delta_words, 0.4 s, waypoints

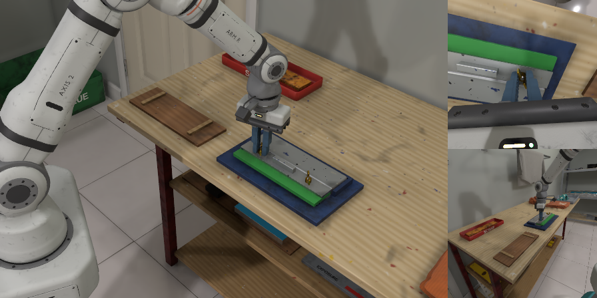R 90 776 996, 0 100 0, -88 0 48, 12. Base. Camera 1586, 0 62 79, 100 -1 0

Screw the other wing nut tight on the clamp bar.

R right 0 tipaway 0 open 16 B500500500
